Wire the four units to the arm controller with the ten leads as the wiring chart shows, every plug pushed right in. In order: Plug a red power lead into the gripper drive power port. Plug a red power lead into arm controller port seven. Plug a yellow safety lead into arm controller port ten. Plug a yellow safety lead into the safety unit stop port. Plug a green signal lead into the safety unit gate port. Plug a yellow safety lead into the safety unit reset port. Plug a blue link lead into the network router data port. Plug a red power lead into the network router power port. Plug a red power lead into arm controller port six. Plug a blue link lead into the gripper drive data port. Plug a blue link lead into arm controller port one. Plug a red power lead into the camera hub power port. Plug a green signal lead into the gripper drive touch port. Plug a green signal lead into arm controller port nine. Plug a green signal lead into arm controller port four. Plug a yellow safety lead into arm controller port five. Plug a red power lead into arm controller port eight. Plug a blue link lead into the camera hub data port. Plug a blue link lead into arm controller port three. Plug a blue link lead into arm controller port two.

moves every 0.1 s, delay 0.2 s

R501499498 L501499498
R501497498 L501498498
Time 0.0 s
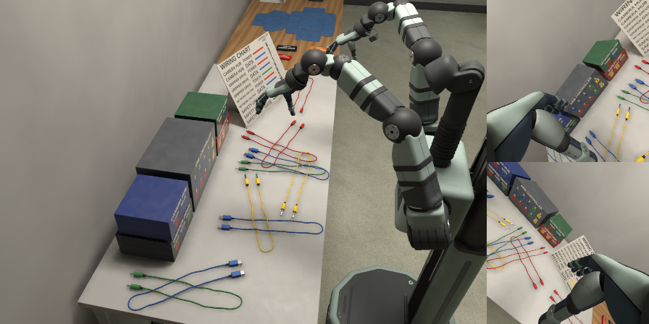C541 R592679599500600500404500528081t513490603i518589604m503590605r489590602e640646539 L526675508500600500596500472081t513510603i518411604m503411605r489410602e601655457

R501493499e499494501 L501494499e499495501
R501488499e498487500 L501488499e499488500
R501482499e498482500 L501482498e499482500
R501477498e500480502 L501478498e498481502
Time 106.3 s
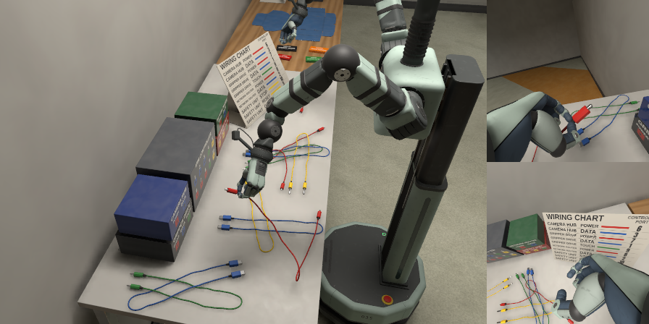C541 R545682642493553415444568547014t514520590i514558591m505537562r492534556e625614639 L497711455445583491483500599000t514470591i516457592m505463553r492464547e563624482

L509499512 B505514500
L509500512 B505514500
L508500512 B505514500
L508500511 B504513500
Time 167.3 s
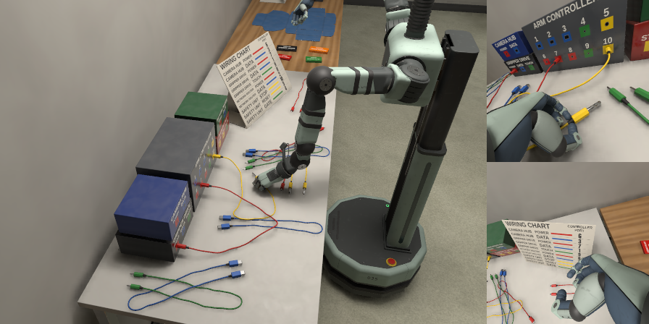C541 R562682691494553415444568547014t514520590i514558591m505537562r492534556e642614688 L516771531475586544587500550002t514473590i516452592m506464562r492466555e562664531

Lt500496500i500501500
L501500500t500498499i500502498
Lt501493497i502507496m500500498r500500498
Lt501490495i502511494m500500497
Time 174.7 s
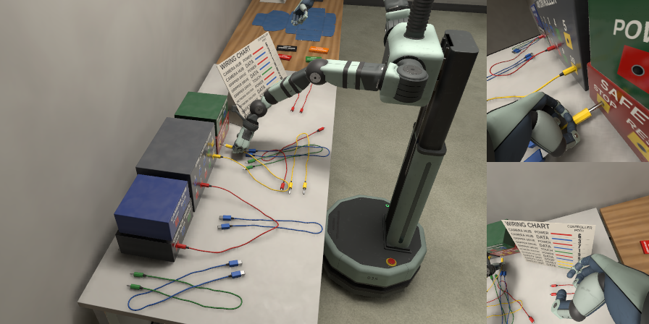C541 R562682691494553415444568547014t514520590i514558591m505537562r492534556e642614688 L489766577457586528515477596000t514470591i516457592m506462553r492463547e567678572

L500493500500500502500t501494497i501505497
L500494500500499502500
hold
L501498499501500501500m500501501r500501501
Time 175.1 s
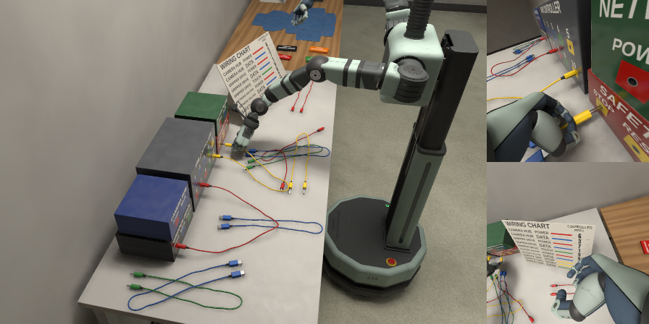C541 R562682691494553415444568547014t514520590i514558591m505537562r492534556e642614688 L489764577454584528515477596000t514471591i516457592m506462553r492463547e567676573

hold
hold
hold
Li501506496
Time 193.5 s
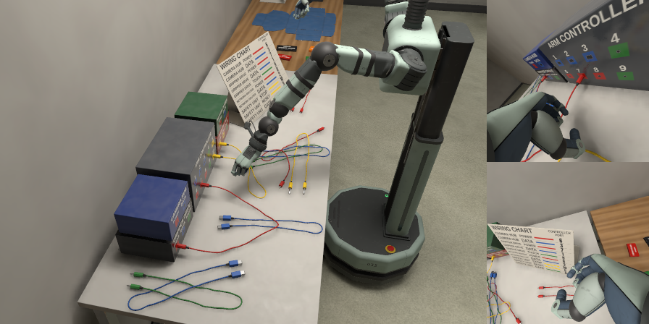C541 R566682710494553415444568547014t514520590i514558591m505537562r492534556e646614707 L497752526484598513563500578017t514481590i514440592m505463563r491466555e567654553

L501499500
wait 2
L502495501501498500500i500501500
L503491504502495502500t500497500i500503499m500500499
L504485510502492504500t500499500i500501500e503488511
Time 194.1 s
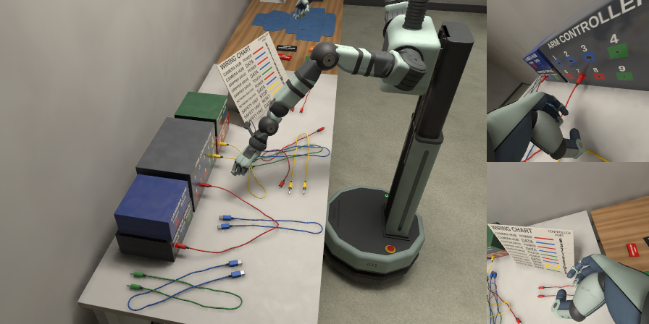C541 R566682710494553415444568547014t514520590i514558591m505537562r492534556e646614707 L497752526484598513563500578017t514481590i514440592m505463563r491466555e568653554

L506481515503489504500t500499500i500501500
L508480521503487505500
L510482525503486506500m500500501
L510486529503487506500
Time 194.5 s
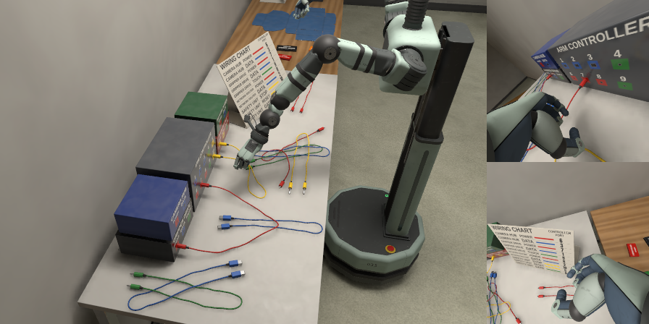C541 R566682710494553415444568547014t514520590i514558591m505537562r492534556e646614707 L498745531476596514551500586015t514480590i514442591m505463562r491466555e570646559

L511490531502487506500
L512494533502486506500
L512497535502486506500
L512501534501486507500
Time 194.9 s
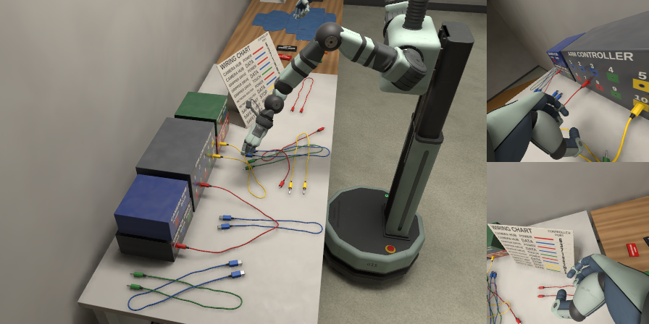C541 R566682710494553415444568547014t514520590i514558591m505537562r492534556e646614707 L502740543466593513535500594015t514480590i514442591m505463563r491466555e571642566

L512505533501486507500
L511508531501486506500
L510511528501486506500
L509516524500487507500
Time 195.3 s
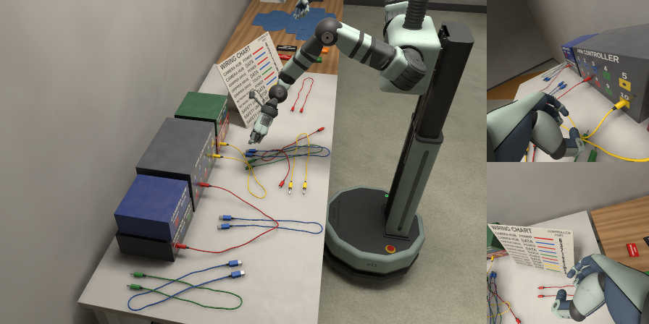C541 R566682710494553415444568547014t514520590i514558591m505537562r492534556e646614707 L506740558455589506514500599015t514480590i514442591m505463563r491466555e572645578

L508519521500487507500
L506520515500489506500
L504520509500492504500
L502516504500496502500
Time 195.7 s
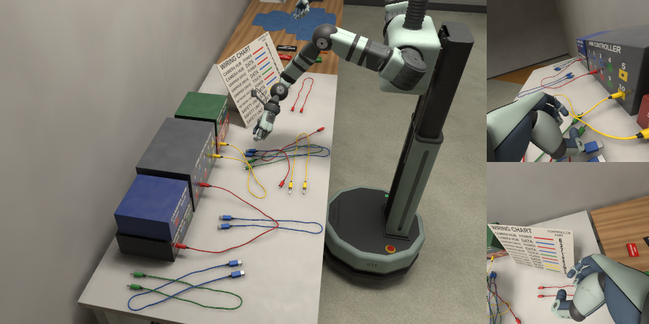C541 R566682710494553415444568547014t514520590i514558591m505537562r492534556e646614707 L510746570446584496492500600015t514480590i514442591m505463563r491466555e572655588

L501509500
L501504499
L501501499500500500500
hold
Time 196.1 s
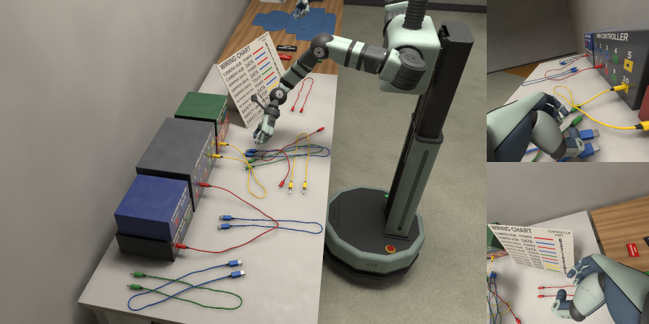C541 R566682710494553415444568547014t514520590i514558591m505537562r492534556e646614707 L510753572443582492485500599015t514480590i514442591m505463563r491466555e572664592

hold
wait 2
L501500497
hold
hold
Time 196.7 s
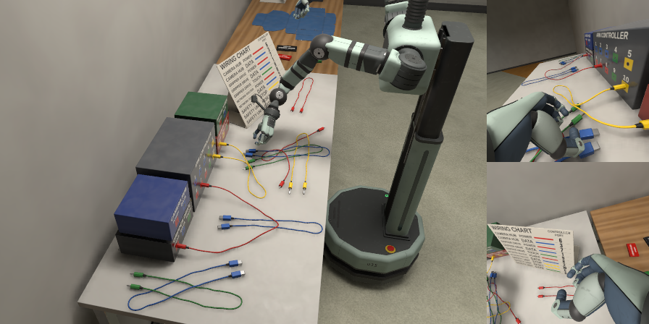C541 R566682710494553415444568547014t514520590i514558591m505537562r492534556e646614707 L510754572443582491485500599015t514480590i514442591m505463563r491466555e572664592

L501499499
hold
L501500498t501499500i500501500
L501502494500499499500t500498500i500502500m500500499
L501505488500499498500t501496499i501504499m500500498r500500499
L502510482501499496500t500499500i500501500m499500500r500500501
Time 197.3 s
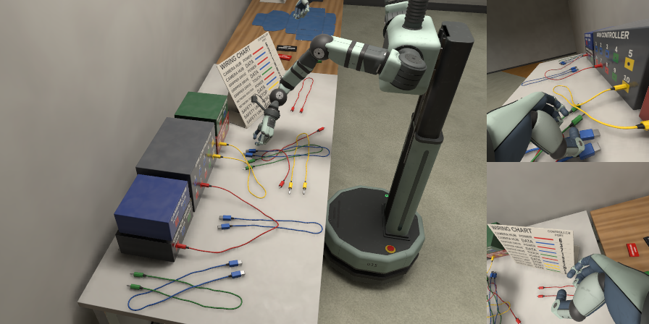C541 R566682710494553415444568547014t514520590i514558591m505537562r492534556e646614707 L511754572444582491485500599014t514479590i514443591m505463563r491466555e572664592

L502513478501499495500i500499500m500500501r500500501
L502516483501499496500m500500501
L502518489501499497500
L501520494
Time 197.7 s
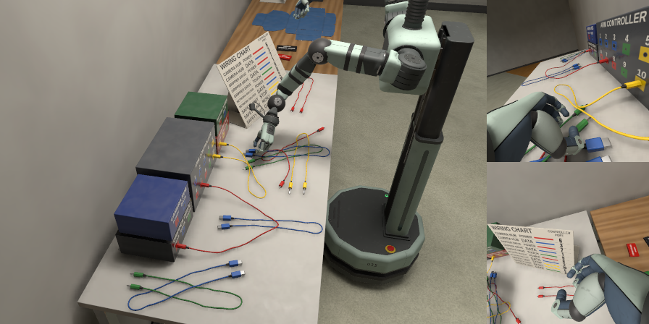C541 R566682710494553415444568547014t514520590i514558591m505537562r492534556e646614707 L511759564449585491483500599012t514478590i515444591m505463562r491466556e570666588

L501520498
L501517499
L501513499
L501508499
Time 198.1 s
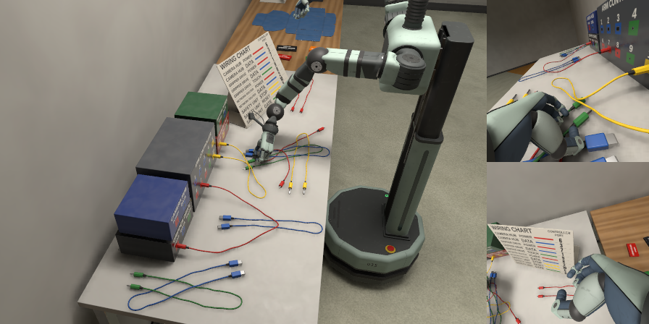C541 R566682710494553415444568547014t514520590i514558591m505537562r492534556e646614707 L511768563451587491482500598012t514478590i514443591m505463562r491466556e569674586

L501504499
L501503499
Lt500501501
hold
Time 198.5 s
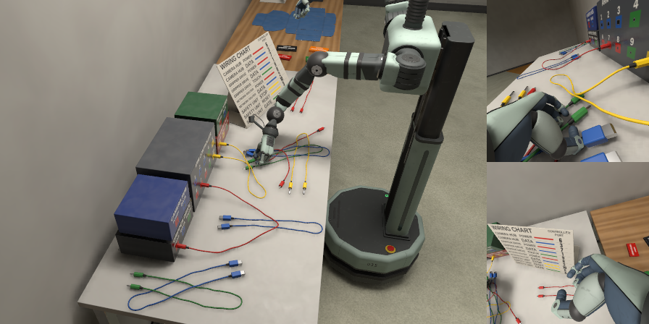C541 R567682710494553415444568547014t514520590i514558591m505537562r492534556e646614707 L511771562450586491482500598012t514477590i514443591m505463562r491466556e569678586

hold
hold
L500500499
L500499499t500499501i500501500
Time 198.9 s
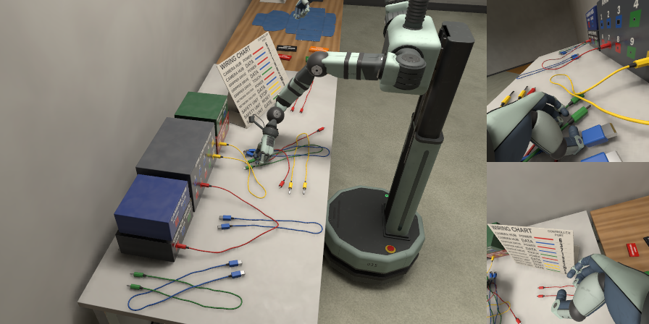C541 R566682710494553415444568547014t514520590i514558591m505537562r492534556e646614707 L511771562450586492482499598012t514477590i514443591m505463562r491466556e569678586

Lt500496500i500504500
Lt500496500
Li500505500
Lt500498500i500505500
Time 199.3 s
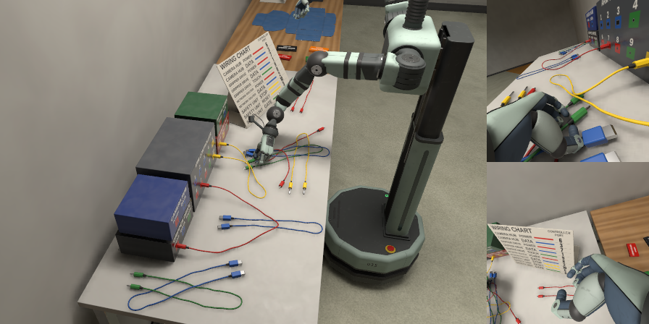C541 R566682710494553415444568547014t514520590i514558591m505537562r492534556e646614707 L511771563450586492483499598009t514475590i515445591m505463562r491466556e569678586

Lt500498500i501505500
Li501505500
Lt500498500i501505500
Lt500497500i500505500
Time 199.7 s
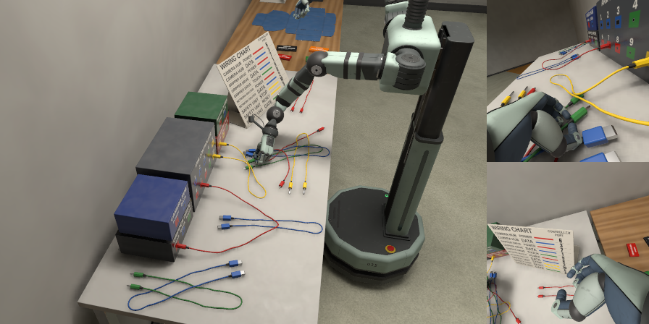C541 R566682710494553415444568547014t514520590i514558591m505537562r492534556e646614707 L511771563450586491482500598002t515472590i516451592m505463562r491466556e569678586

Lt500499499i500502499
Lt500494497i501506496m500500498r500500498
Lm500500497
Lt500496499i501504499r500500497
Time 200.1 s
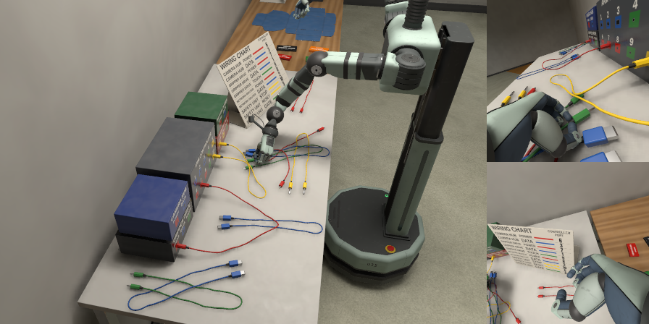C541 R566682710494553415444568547014t514520590i514558591m505537562r492534556e646614707 L511771563450586491482500598000t515471590i516454592m505464562r491466556e569678586

L501498499m500500497
L502495499t500496499r500500498
L504494500t500495498i500504498m500500497r500500498
L508494501r500500498
